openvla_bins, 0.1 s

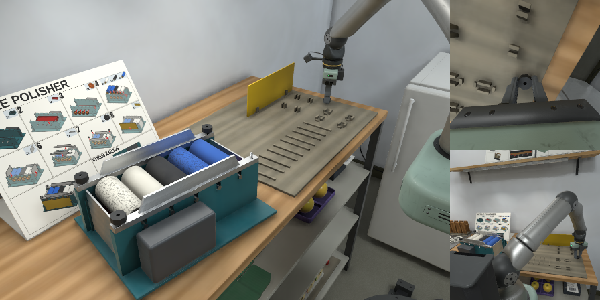R 379 -192 1400, 1 86 52, 27 -50 82, 25. Base. Camera 1408, 0 -86 -52

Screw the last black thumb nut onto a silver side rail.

126 123 119 128 125 126 0 128 128 128
